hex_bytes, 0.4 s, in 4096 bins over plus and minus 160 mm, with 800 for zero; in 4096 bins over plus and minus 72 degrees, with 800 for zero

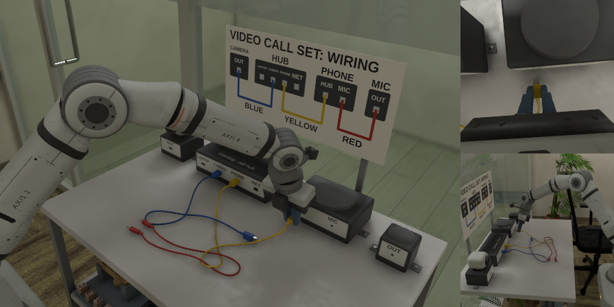R 155 624 776, 19 96 22, 76 0 -65, 14. Base. Camera 668, 1 50 87, 100 -1 0

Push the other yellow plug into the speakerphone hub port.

8B88138467FE81D800F50800800800
